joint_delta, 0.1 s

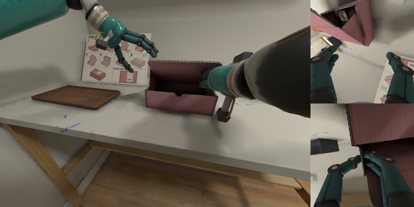R joints 98 47 -103 130 -1 -101 33, 523 -89 898, 95 1 -31, 2 100 9, 0, tips 0 -8 142, 12 5 143, -12 8 144. L joints 61 57 -20 102 -97 72 119, 578 157 946, 35 -60 -72, 34 80 -50, 118, tips 0 68 146, 12 -67 147, -12 -67 147. Torso joints 426. Base. Head 12 28. Camera 191 19 987, 86 18 -47, 21 -98 0

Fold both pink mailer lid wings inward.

R478469452471414463527500t500510495i500488494m500492496 L570443474343582554390501t500500500i500500500m500500500 T501 B500500500
